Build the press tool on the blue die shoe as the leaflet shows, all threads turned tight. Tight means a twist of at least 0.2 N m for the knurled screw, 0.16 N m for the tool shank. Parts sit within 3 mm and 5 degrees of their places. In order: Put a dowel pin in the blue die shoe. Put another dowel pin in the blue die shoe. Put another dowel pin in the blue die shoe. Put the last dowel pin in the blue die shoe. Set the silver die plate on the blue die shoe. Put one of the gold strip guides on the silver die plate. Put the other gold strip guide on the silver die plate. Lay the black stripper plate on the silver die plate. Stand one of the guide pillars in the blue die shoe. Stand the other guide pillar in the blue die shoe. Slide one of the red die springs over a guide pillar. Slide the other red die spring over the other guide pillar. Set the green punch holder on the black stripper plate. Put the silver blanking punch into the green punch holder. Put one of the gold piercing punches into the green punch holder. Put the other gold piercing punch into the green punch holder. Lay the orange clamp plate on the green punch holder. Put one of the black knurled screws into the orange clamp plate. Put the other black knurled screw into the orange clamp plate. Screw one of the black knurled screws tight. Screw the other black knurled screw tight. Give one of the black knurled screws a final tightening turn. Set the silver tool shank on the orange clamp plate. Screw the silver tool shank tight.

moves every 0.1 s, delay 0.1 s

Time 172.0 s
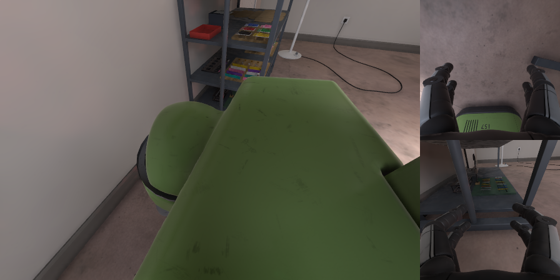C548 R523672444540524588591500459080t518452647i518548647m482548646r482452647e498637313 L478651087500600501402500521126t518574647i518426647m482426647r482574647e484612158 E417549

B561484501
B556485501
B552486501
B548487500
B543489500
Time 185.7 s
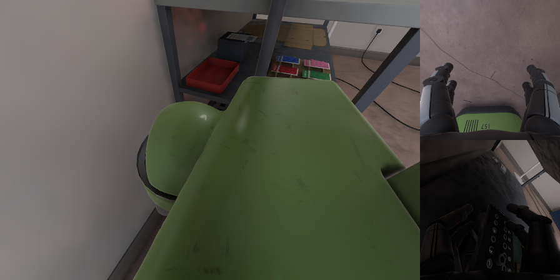C549 R530680432547537580573433488060t518462647i518538647m482538646r482463647e495631309 L479650086500600500402500521126t518574647i518426647m482426647r482574647e481612159 E417549

Rr500498500
R500501500
R500501501
Rr500497500
R499501502
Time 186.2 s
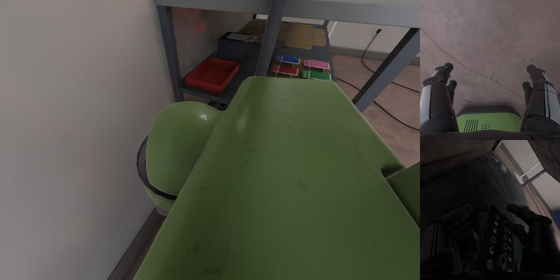C549 R530680432547537580573433488060t518462647i518538647m482538646r482464646e495631309 L479650086500600500402500521126t518574647i518426647m482426647r482574647e481612159 E417549

R498501503r500496500
R498501504
R499500503r500496501
R499500503r500496501
R498500503
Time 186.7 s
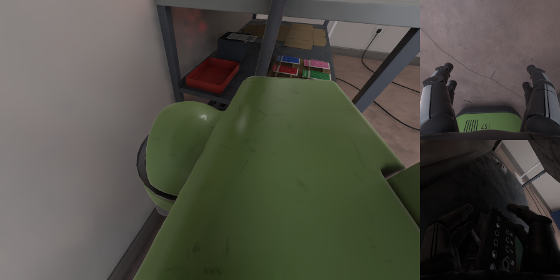C549 R529680434547537580573433488060t518462647i518538647m482538646r482462647e495631311 L479650086500600500402500521126t518574647i518426647m482426647r482574647e481612159 E417549

R498500503
R498500503r500499500
R499499503r500501500
R499499502r500502499
Rr500503499
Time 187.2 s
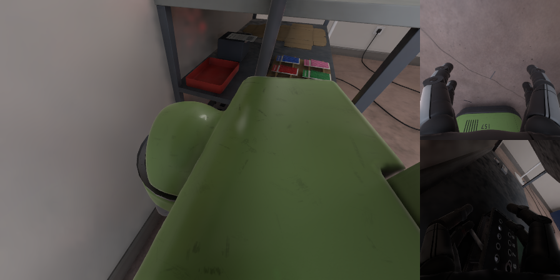C549 R529680435547537580573433488060t518462647i518538647m482538646r482459647e495631313 L479650086500600500402500521126t518574647i518426647m482426647r482574647e481612159 E417549

hold
Rr500501500
hold
R500499500
R500498499500502500500
R500496498500504500500
R500495498500505501500
R501495498500506501500
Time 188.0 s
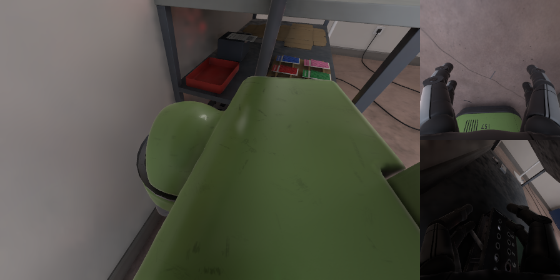C549 R528680435549537579573433486060t518462647i518538647m482538646r482462646e494631313 L479650086500600500402500521126t518574647i518426647m482426647r482574647e481612159 E417549

R501495498499506500500
R500495498499505500500
R502497495500503500500
R504498493
R505499491
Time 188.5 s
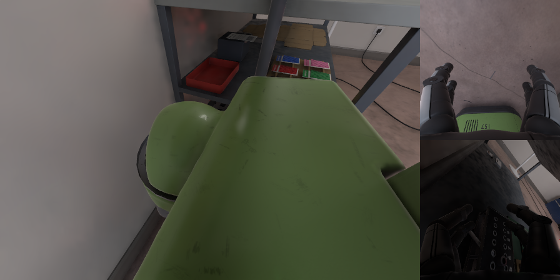C549 R529677433555538574572434480060t518462647i518538647m482538646r482462646e493630314 L479650086500600500402500521126t518574647i518426647m482426647r482574647e481612159 E417549

R504499492
R504499493
R503499494
R502500495
R502500497
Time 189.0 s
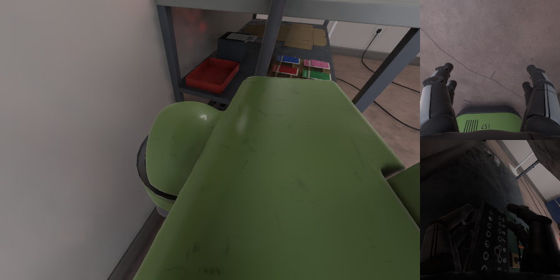C549 R531677429555538574572434480060t518462647i518538647m482538646r482462646e494631309 L479650086500600500402500521126t518574647i518426647m482426647r482574647e481612159 E417549

hold
hold
hold
R500501500
R501502500
R501503500
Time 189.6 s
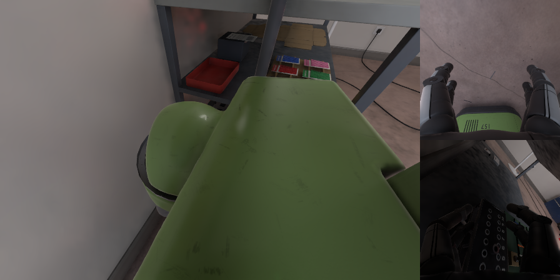C549 R532677428555538574572434480060t518462647i518538647m482538646r482462646e494631309 L479650086500600500402500521126t518574647i518426647m482426647r482574647e481612159 E417549

R500502500
R500502499
R500502499
hold
hold
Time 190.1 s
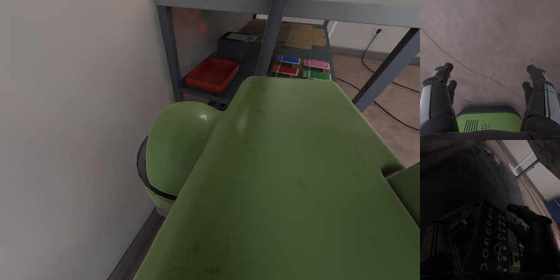C549 R532678428555538574572434480060t518462647i518538647m482538646r482463646e494631309 L479650086500600500402500521126t518574647i518426647m482426647r482574647e481612159 E417549

Rr500498500
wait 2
R500502500r500497501
R500503500
R499503501r500496501
R499503501
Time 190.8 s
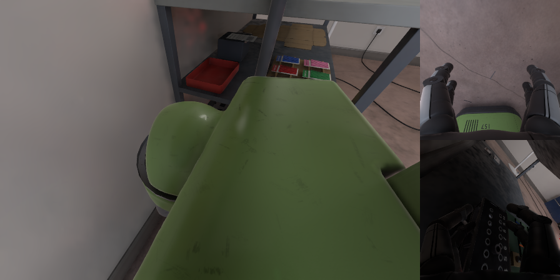C549 R532679429555538574572434480060t518462647i518538647m482538646r482464647e494631309 L479650086500600500402500521126t518574647i518426647m482426647r482574647e481612159 E417549

R499503502r500495500
R499503502r500494500
R499503503r500493500
R499503503
R499503502r500493501
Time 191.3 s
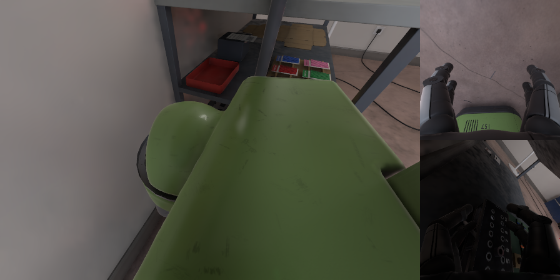C549 R531679430555538574572434480060t518462647i518538647m482538646r482464646e494631311 L479650086500600500402500521126t518574647i518426647m482426647r482574647e481612159 E417549

R499503502r500493501
R499503502
R499503501r500493500
R499503500r500493500
hold
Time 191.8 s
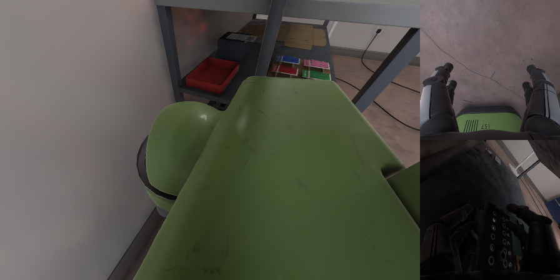C549 R531679431555538574572434480060t518462647i518538647m482538646r482463647e494631312 L479650086500600500402500521126t518574647i518426647m482426647r482574647e481612159 E417549

hold
Rr500492500
R500502499
R500500499
R500498499
R499497499
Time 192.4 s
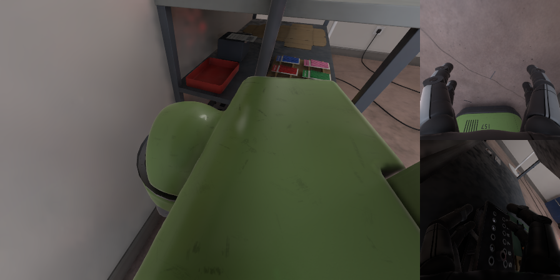C549 R531679431555538574572434480060t518462647i518538647m482538646r482462647e494631312 L479650086500600500402500521126t518574647i518426647m482426647r482574647e481612159 E417549

R500496500
R503496500r500497500
R506497500r500501500
R506498500r500505500
R505500500r500506500
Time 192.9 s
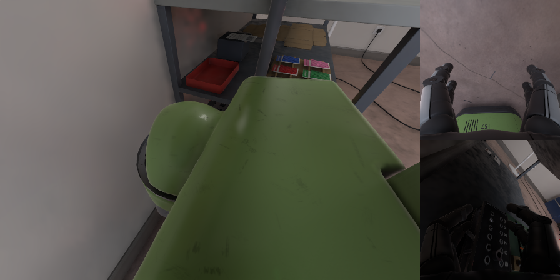C549 R532678431555538574572434480060t518462647i518538647m482538646r482456647e494630311 L479650086500600500402500521126t518574647i518426647m482426647r482574647e481612159 E417549

R503502500
R501503500
R500503500
R499502500
R498502499
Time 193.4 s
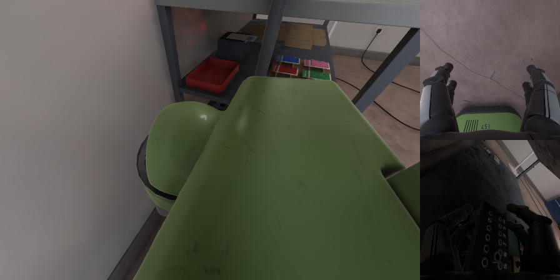C549 R533679431555538574572434480060t518462647i518538647m482538646r482463647e495631312 L479650086500600500402500521126t518574647i518426647m482426647r482574647e481612159 E417549

hold
R498501498
R497501498
R496502497r500497500
R496501498
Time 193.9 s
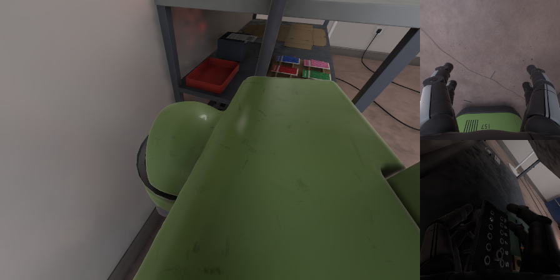C549 R532679431555538574572434480060t518462647i518538647m482538646r482464646e494631311 L479650086500600500402500521126t518574647i518426647m482426647r482574647e481612159 E417549

R496501498r500496500
R496501498
R495501497r500495500
R495501497
R496502498
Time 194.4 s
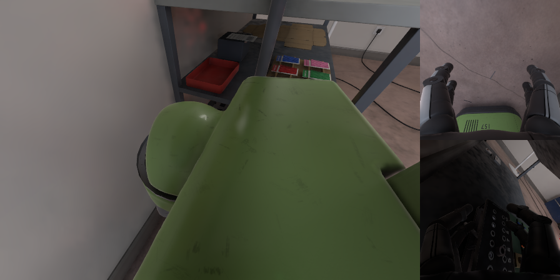C549 R530679430555538574572434480060t518462647i518538647m482538646r482464646e494631310 L479650086500600500402500521126t518574647i518426647m482426647r482574647e481612159 E417549

R497502499r500495501
Rr500494501
R499501499
Rr500496500
Rr500497500
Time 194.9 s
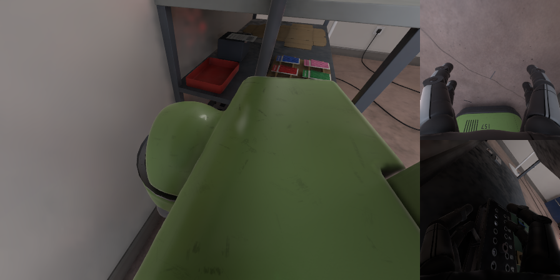C549 R528680429555538574572434480060t518462647i518538647m482538646r482461647e493631310 L479650086500600500402500521126t518574647i518426647m482426647r482574647e481612159 E417549

hold
hold
R501498500
R501496500r500498500
R500494500
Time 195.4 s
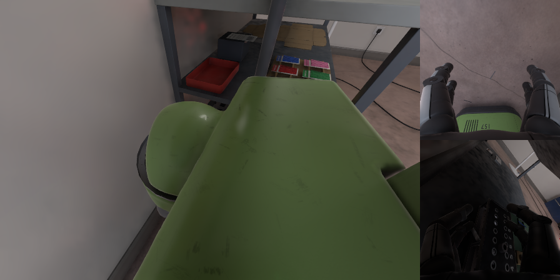C549 R528679429555538574572434480060t518462647i518538647m482538646r482460647e493631309 L479650086500600500402500521126t518574647i518426647m482426647r482574647e481612159 E417549

R499493501r500501500
R498495503r500502500
R497496506
R495497507r500502500
R495497506
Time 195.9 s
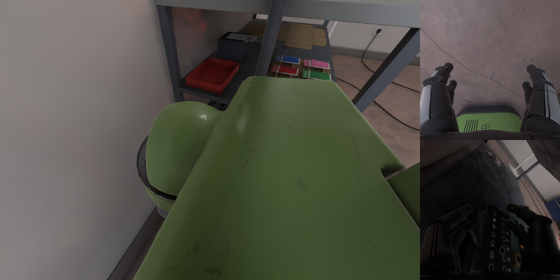C549 R527677430555538574572434480060t518462647i518538647m482538646r482461647e493630310 L479650086500600500402500521126t518574647i518426647m482426647r482574647e481612159 E417549

R496498504
R498500503
R499500501
hold
R500499500
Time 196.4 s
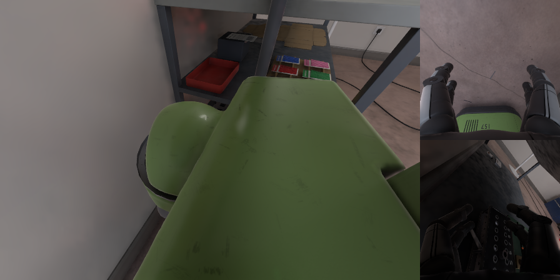C549 R526677432555538574572433480060t518462647i518538647m482538646r482462647e492630312 L479650086500600500402500521126t518574647i518426647m482426647r482574647e481612159 E417549

hold
R501500500
R503501499500499500500
R506501498500498500500
R509501498500497500500
R510502498500496500500
